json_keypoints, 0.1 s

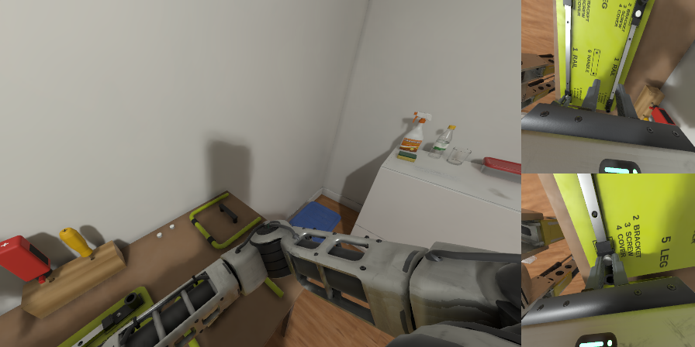R 223 128 46, 0 -1 -100, 92 39 0, 16. L 280 400 264, 1 -1 -100, 92 38 0, 29. Base. Head -25 34. Camera 120 -38 560, 75 -36 -55, -43 -90 0
{"right": {"points": [222.8, 128.6, 165.9, 206.8, 120.7, 45.9, 239.6, 134.4, 45.9]}, "left": {"points": [278.9, 401.2, 384.2, 302.2, 409.2, 264.2, 257.1, 390.5, 264.2]}, "base": [0.0, 0.0, 0.000], "head": [-0.445, 0.586]}

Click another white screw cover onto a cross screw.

{"right": {"points": [221.4, 127.6, 164.4, 212.2, 123.4, 44.4, 230.6, 131.1, 44.4]}}
